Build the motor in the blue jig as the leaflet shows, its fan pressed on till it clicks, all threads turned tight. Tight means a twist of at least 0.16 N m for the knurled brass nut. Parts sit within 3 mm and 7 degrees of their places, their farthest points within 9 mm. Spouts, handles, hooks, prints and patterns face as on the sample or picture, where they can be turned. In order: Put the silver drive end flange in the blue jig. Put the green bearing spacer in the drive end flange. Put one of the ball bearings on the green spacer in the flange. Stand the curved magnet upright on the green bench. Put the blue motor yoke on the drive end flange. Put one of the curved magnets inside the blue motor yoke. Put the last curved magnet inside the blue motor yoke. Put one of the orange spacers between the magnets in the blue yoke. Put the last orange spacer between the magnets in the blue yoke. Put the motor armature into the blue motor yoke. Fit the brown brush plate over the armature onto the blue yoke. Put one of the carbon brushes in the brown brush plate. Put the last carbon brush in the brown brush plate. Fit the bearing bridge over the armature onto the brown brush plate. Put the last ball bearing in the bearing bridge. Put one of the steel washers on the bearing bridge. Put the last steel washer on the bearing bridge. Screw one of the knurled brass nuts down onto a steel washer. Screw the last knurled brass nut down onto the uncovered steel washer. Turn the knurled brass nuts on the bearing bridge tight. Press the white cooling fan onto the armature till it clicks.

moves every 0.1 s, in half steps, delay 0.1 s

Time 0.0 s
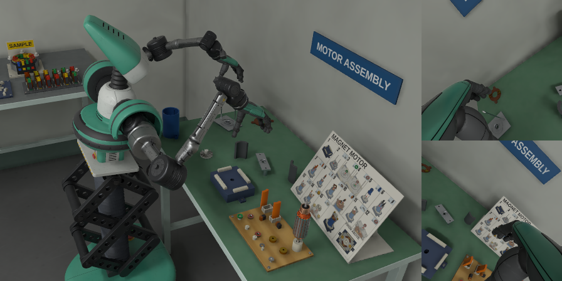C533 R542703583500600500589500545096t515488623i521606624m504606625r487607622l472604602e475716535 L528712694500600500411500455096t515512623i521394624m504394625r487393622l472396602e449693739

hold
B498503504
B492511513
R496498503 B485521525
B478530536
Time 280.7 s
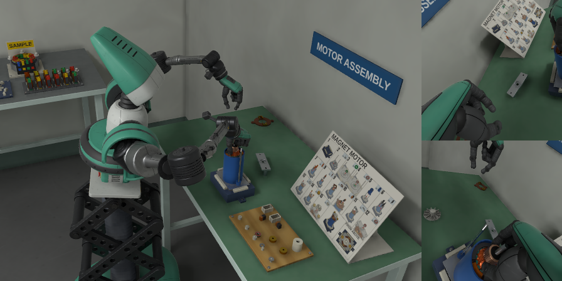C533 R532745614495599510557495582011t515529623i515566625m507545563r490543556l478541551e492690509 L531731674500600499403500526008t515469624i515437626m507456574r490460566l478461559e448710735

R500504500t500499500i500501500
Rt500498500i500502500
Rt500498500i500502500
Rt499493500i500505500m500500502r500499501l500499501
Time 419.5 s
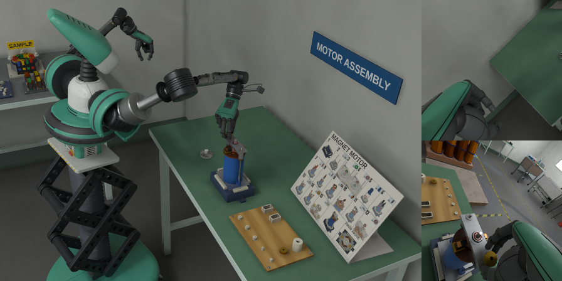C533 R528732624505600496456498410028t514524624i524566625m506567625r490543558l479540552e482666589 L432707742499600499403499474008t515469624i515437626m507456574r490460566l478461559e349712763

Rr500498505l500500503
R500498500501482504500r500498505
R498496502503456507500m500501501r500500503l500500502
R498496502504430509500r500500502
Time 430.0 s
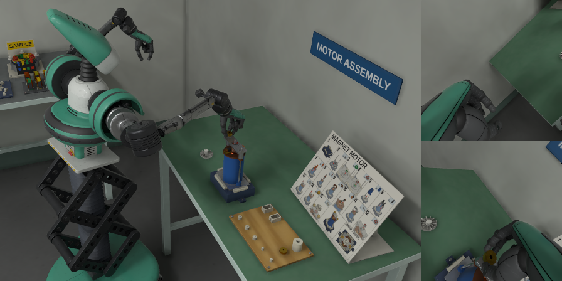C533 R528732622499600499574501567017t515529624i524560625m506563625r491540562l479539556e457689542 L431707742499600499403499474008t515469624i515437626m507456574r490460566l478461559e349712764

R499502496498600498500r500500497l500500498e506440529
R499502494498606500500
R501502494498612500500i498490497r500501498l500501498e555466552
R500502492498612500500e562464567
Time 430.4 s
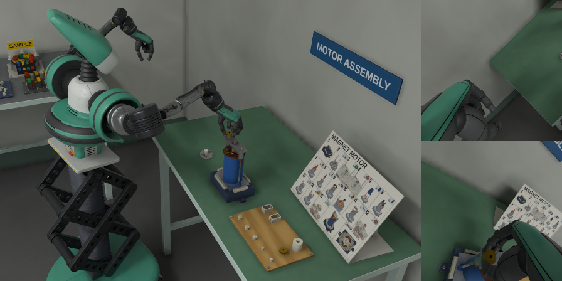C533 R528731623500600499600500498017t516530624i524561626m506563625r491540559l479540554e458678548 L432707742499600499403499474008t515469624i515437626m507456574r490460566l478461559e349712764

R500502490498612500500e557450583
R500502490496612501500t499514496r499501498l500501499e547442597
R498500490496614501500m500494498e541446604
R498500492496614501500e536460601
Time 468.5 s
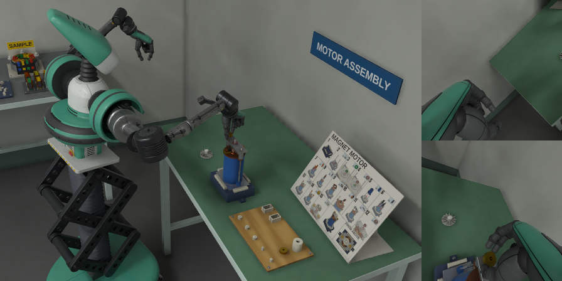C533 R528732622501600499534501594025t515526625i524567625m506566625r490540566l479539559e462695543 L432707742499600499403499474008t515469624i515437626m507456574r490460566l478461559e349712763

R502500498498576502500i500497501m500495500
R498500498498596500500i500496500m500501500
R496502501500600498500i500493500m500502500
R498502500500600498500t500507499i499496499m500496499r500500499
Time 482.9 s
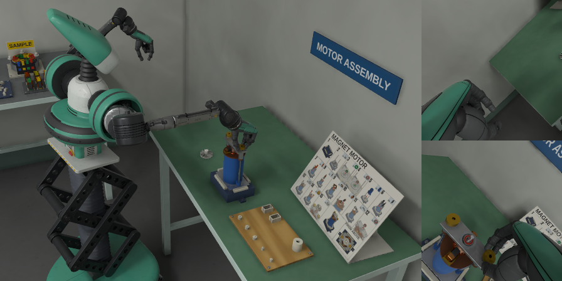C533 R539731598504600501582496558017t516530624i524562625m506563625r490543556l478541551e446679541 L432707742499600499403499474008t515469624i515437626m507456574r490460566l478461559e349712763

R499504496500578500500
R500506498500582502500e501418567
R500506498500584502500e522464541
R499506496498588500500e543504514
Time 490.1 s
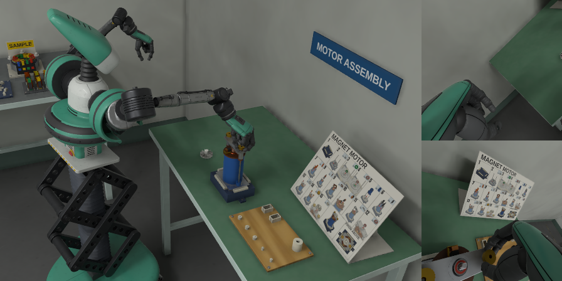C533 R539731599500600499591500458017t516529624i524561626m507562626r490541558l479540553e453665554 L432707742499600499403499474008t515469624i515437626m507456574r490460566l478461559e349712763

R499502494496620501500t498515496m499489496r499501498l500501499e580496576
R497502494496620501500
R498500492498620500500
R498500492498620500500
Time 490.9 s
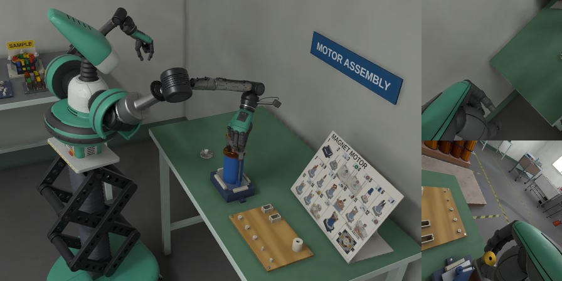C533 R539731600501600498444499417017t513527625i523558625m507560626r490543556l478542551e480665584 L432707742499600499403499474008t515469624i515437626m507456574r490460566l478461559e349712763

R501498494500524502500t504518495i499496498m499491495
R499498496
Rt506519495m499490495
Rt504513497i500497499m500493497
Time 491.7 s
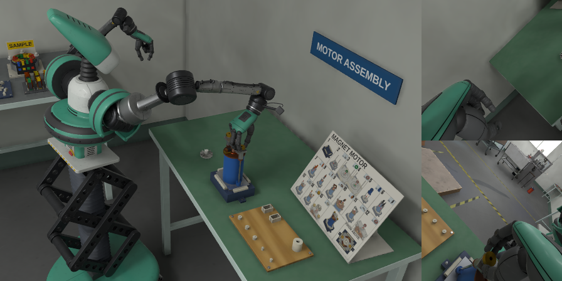C533 R539731600500600499422499437020t512525624i523559624m506561626r490543555l478542551e482667586 L432707742499600499403499474008t515469624i515437626m507456574r490460566l478461559e349712763

R500500498t500498500i500503500m500503500
Rt501497500i500506501m500506500r500499502l500499501
Rt503498500i500506501r500499504l500498504
Rt503500500r500498507l501497504
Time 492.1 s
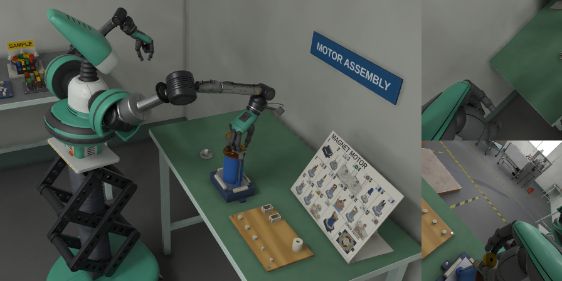C533 R539731599500600499422499437026t511523625i523563625m506566626r490542556l478542551e482667586 L432707742499600499403499474008t515469624i515437626m507456574r490460566l478461559e349712763

Rt502503500i501503500m500501499l501499505
R500498500500494500500m500500499
R499498504500470498500t501503500r500500502l500500503
R498498509500442498500r500500502
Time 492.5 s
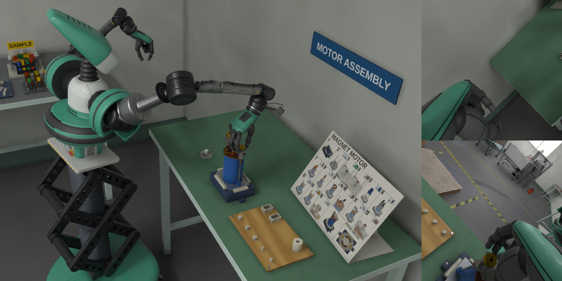C533 R539731599500600499423499436029t514523625i524568625m506568625r490540563l478540557e482667586 L432707742499600499403499474008t515469624i515437626m507456574r490460566l478461559e349712763

R497498507500414498500r500500502l500500502e470470479
R498498502500396500500r500500502
R498498500500388500500l501500501
R498500500500388500500
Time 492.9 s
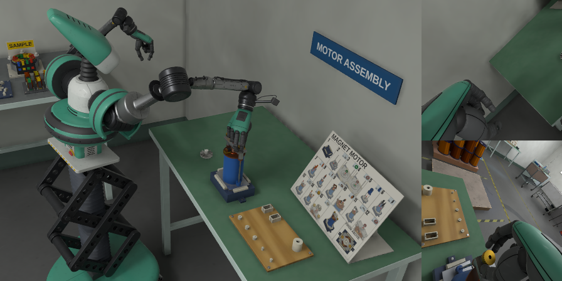C533 R539731600501600498471499404028t515525625i524568625m506568625r490540565l478539559e476662581 L432707742499600499403499474008t515469624i515437626m507456574r490460566l478461559e349712763

R498502502500388500500e444500423
R498502502500386502500
R499500504500386502500e435520415
R499498504500386500500
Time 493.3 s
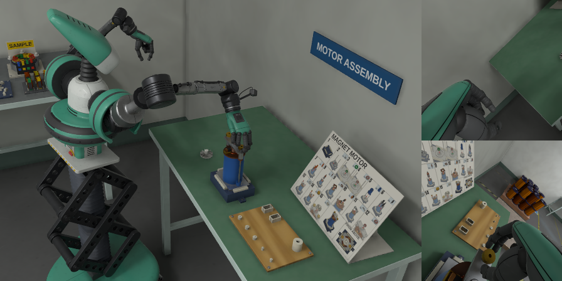C533 R539731600501600498552498415028t515525625i524568625m506568625r490540566l479539559e464662565 L432707742499600499403499474008t515469624i515437626m507456574r490460566l478461559e349712763

R498498502500386500500e431532426
R498500502500388500500
R500498502500396500500
R500496502500402500500m500499500
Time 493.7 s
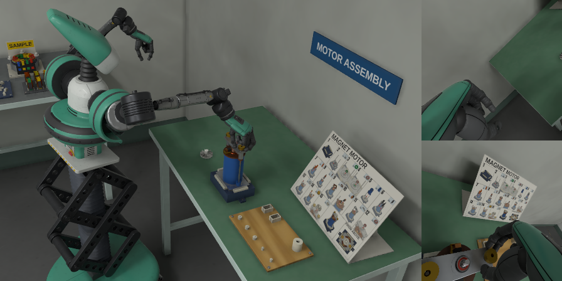C533 R538731600501600498598499482028t515525625i524568625m506569625r490540566l479539559e450669549 L431707742499600499403499474008t515469624i515437626m507456574r490460566l478461559e349712763

R502496500500406498500
R502498500500406498500
R502498500500404500500
R502498500498398500500
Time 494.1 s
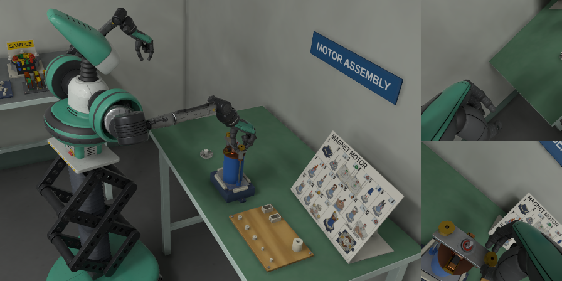C533 R538731600501600498587500550027t515525625i524568625m506568625r490540566l479539559e448682541 L431707742499600499403499474008t515469624i515437626m507456574r490460566l478461559e349712763

R500498500498392500500
R500498500498388500500
R502498500498386500500
R502500500498386500500t499502499
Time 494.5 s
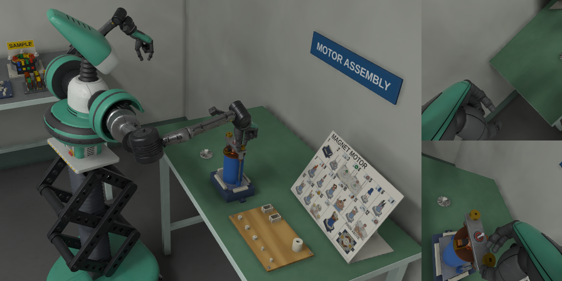C533 R538731599501600498526501596029t516524625i524568625m506568625r490540566l479539559e460696542 L431707742499600499403499474008t515469624i515437626m507456574r490460566l478461559e349712763

R502502498498400500500
R502502498496440503500t498504499
R500500500
Rt499504499
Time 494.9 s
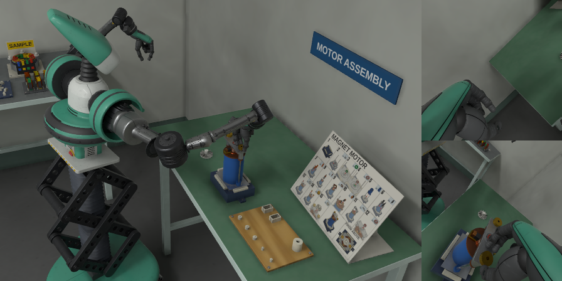C533 R539732599502600499460501592029t515524624i524568625m506568625r490540566l479539559e477707554 L432707742499600499403499474008t515469624i515437626m507456574r490460566l478461559e349712763

hold
R497500496t500501500i500496500m500496500
R499500494500502500500t501500500i500495500m500495500
R498500490500518502500i500495500m500495500
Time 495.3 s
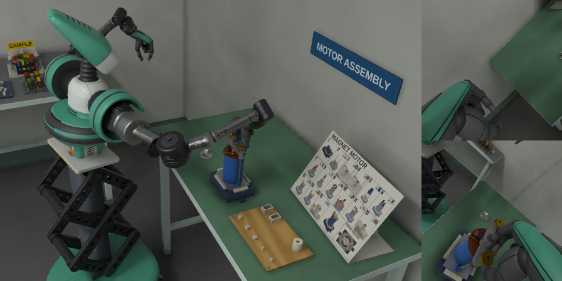C533 R538731599501600498459502591027t514525624i524567625m506567625r490540566l479539559e478707554 L431707742499600499403499474008t515469624i515437626m507456574r490460566l478461559e349712763

R497500493500560502500i500495500m500495500
R497500496500600500500i500495500m500495500
R498498498500616498500t501503499i499499499m500499499
R498500498502618498500t501509498i499497498m500496497r500500498l500500498e403440454
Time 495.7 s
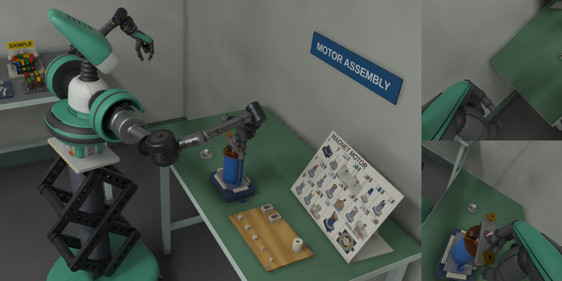C533 R538732598500600498498502600022t515525624i524562626m506562626r490540566l479539559e467700546 L432707742499600499403499474008t515469624i515437626m507456574r490460566l478461559e349712764

R500502498502614500500t501514497i498495498m500493496r500500497
R500502498502608500500t501514496i499493498m500491496r500500497l501500497
R499502496500602498500t501513497m499490496r500500497
R499502496500598498500i499493498r500500497l501501498e463408528
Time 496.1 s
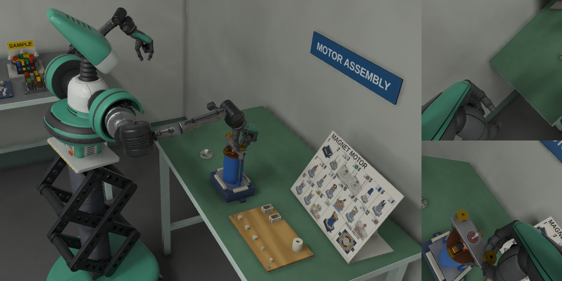C533 R538731598499600498573502568017t516530623i524561625m507564625r490540563l479539557e450687540 L431707742499600499403499474008t515469624i515437626m507456574r490460566l478461559e349712763

R497502494500596500500m499489496r500500497l500500498
R497504494498596500500t500511497i498492498r500500497l500500498
R497504494498596500500e525452544
R497504493498604500500t499510497i498491497r500501497l500501498
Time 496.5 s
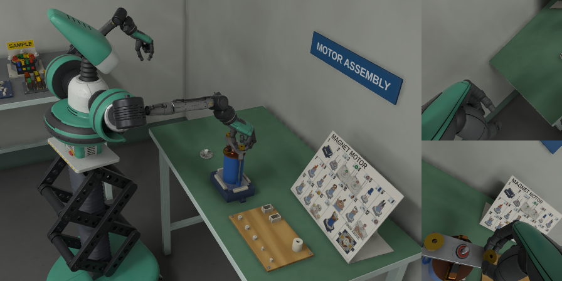C533 R538731599500600499600500505017t517531623i524562625m506564626r490540560l479540554e446668548 L432707742499600499403499474008t515469624i515437626m507456574r490460566l478461559e349712763

R498504490498616500500
R498504490496620501500
R496504491496620501500t497512496m500491496r500501499l500501498
R496502491496620501500e579502572
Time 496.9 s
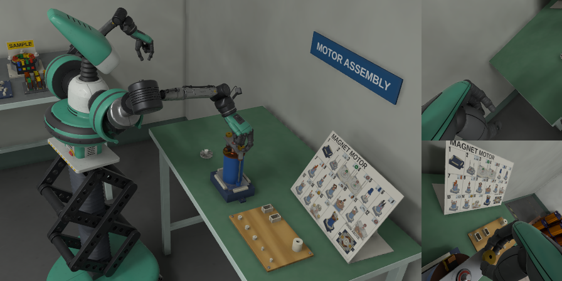C533 R539731599501600500573499431017t518529624i524561625m506562625r490541557l479541552e458662560 L432707742499600499403499474008t515469624i515437626m507456574r490460566l478461559e349712763

R496502491496620503500t496514496i499493498m500493497r499501499e573510571
R496502491498620502500e561510574
R494500491498620502500i499496499m500495498r499501499e550506578
R495500493498618500500e544512567
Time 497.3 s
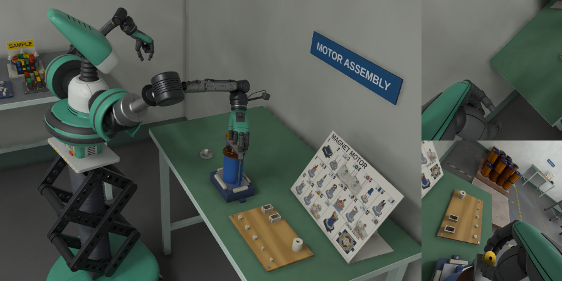C533 R539731599501600499494499400017t516527624i524558624m506561625r490542556l478541551e473663576 L432707742499600499403499474008t515469624i515437626m507456574r490460566l478461559e349712763

R497500494496610501500
R497498494498570502500
R495498495500526502500t500517495r500501500
hold
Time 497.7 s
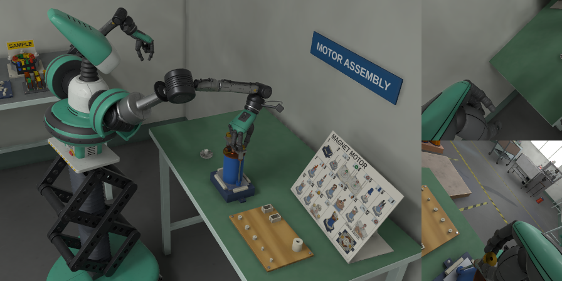C533 R539731599501600499430500429017t513527624i523558624m506562625r489543556l478542551e481666586 L432707742499600499403499474008t515469624i515437626m507456574r490460566l478461559e349712763

hold
Rt502512497i500498499m500495498
Rt500504499i500499499m500498499
Rt500499500i500501500m500501500
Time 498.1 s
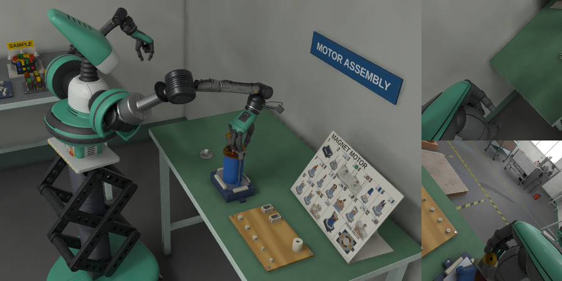C533 R539731599501600499428500430017t513527624i523558624m506562625r490543556l478542551e481666586 L432707742499600499403499474008t515469624i515437626m507456574r490460566l478461559e349712763

Rm500502500
Rt500499500i500503501m500503500
Ri500503500m500503500
Rt500500499i500503500
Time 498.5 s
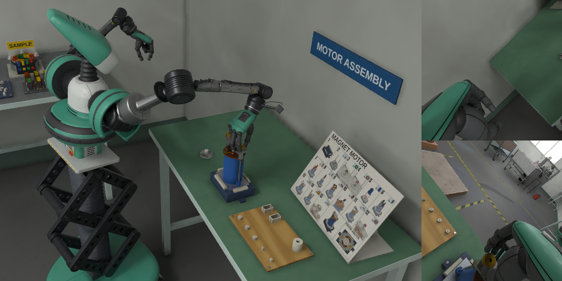C533 R538731599501600499428500430024t513523624i523560625m506564625r490543556l478542551e481666586 L432707742499600499403499474008t515469624i515437626m507456574r490460566l478461559e349712763

hold
R498500498500496500500t499500499m500501500
R498498502498474498500
R498496509498446498500t499501500
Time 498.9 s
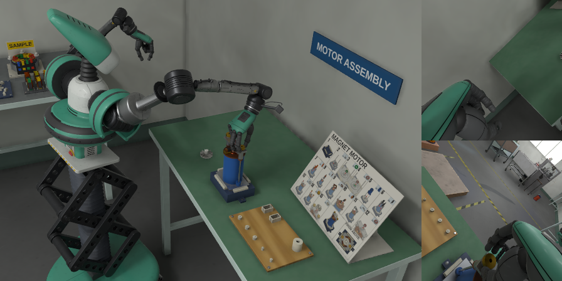C533 R538731599501600499431499428027t513522623i523562624m506566625r490543556l478542551e481666585 L432707742499600499403499474008t515469624i515437626m507456574r490460566l478461559e349712763

R496496509500418500500
R497498505500400500500t501502500i500503500m500502500r500499502l500499501
R498500500500394500500t501503500i500504500r500498503l500499504e454482444
R498500500500392502500r500498503
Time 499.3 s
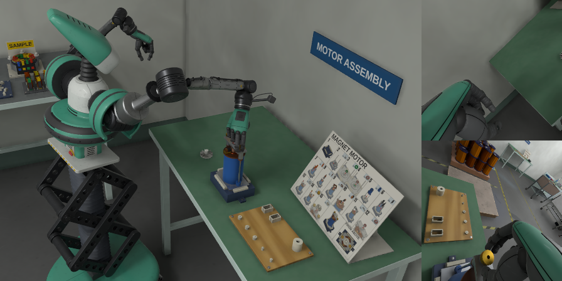C533 R538731600501600498486498401027t513523623i523564625m506567625r490542557l478541551e475662580 L431707742499600499403499474008t515469624i515437626m507456574r490460566l478461559e349712763

R498500502500392502500t501501501i500502501r500499504l501499503
R498502502500392500500i500502501r500499504l501498503e444512419
R498500502500392500500r500499504
R499498504500390502500r500500502l501500502e434528423
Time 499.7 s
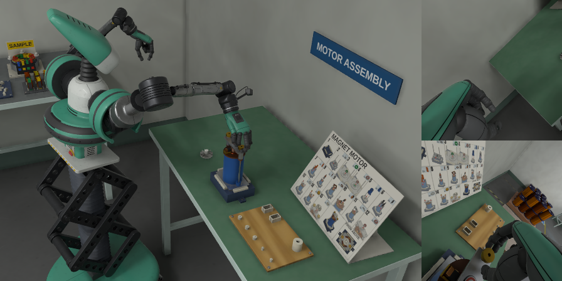C533 R538731600501600498562498421028t514525624i523568626m506568625r490540562l478539556e464662564 L432707742499600499403499474008t515469624i515437626m507456574r490460566l478461559e349712763

R499500504500390502500t501501500r500500501
R498500502500392500500
R500498502502398500500
R500496502500404500500
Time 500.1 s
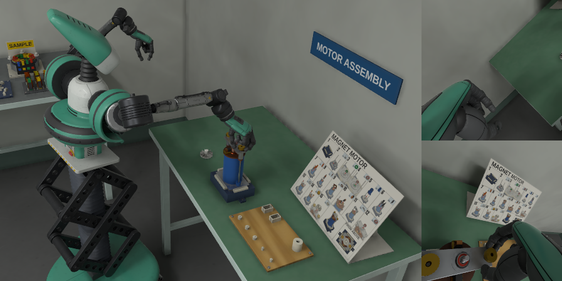C533 R538731599500600498599499490028t514525624i523568626m506569625r490540564l479539558e450670549 L432707742499600499403499474008t515469624i515437626m507456574r490460566l478461559e349712764

R500496502500406500500m500498500
R500496502500404500500
R502496500500402500500m500499500
R502498498498396500500r500500501
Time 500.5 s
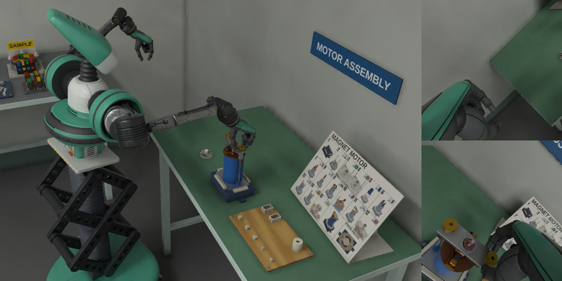C533 R538731600500600498583501556027t515526624i523568626m506568625r490540564l479539558e447682541 L431707742499600499403499474008t515469624i515437626m507456574r490460566l478461559e349712764

R502498500498392500500l500500501
R502498500500390500500r500500502l500500502
R502500500500390500500
R502500500498390500500
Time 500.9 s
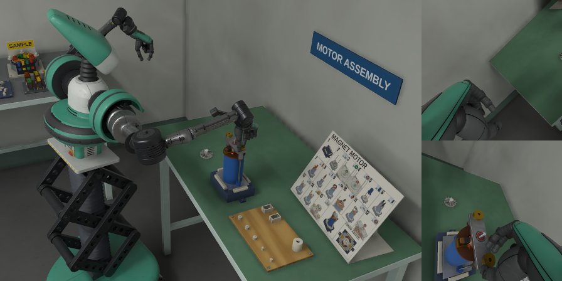C533 R538731599501600498518502598028t515525624i523568626m506568625r490540565l479539559e460696542 L431707742499600499403499474008t515469624i515437626m507456574r490460566l478461559e349712763

R500500498498412500500
R500502500498454500500
R500500500498486500500t499503500
hold
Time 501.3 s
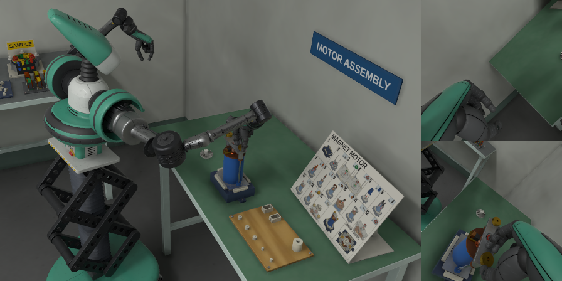C533 R538731599501600499468501595029t516523625i523568626m506568625r490540566l479539559e474705551 L432707742499600499403499474008t515469624i515437626m507456574r490460566l478461559e349712764

Rt498504499
R500502498498502500500t499502499i500495500m500495500
R503502493498504502500
R502502491498526502500t500501500i500494500m500495500
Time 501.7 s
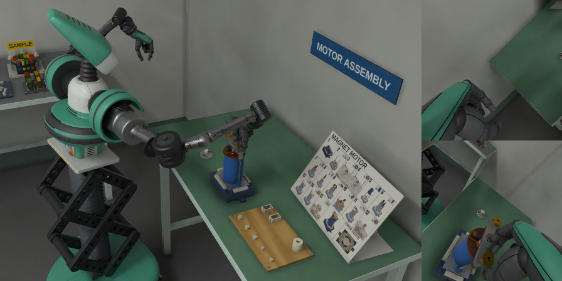C533 R538731599501600498468502595026t515524624i523565626m506565625r490540566l479539559e475705552 L432707742499600499403499474008t515469624i515437626m507456574r490460566l478461559e349712763

R501502496498570500500i500494500m500495500
R498500498500604498500i500499500m500498500e411446440
R497500496500616498500t500504499i500497499m500498499
R499500496502616498500t501510498i499495498m500496498r500500498l500500498
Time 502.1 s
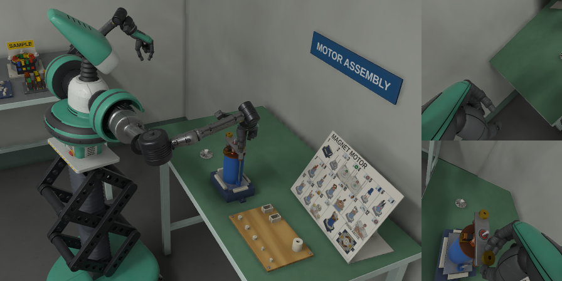C533 R538731598500600497522503597022t515525624i524562626m506562626r490540566l479539559e465699544 L431707742499600499403499474008t515469624i515437626m507456574r490460566l478461559e349712764

R500502498502610498500t501516496i499492497m499491496r500500497l501500497
R500502498500604498500i498492497r500500497
R499502496500600498500r500500497l501501497
R499502494500598498500r500500497
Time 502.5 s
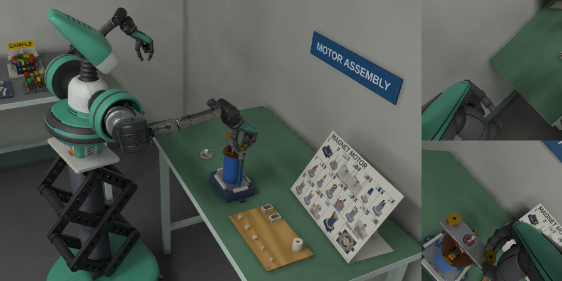C533 R538731599500600498585502553017t515529624i524561625m506563626r490540563l479539557e449686540 L431707742499600499403499474008t515469624i515437626m507456574r490460566l478461559e349712763

R497504494500598500500r500500497l500500498
R497504494498600500500i499491497m500490496r500501497l500500498
R498504492498606500500
R498504492496612499500r500501497l500501498e557456562
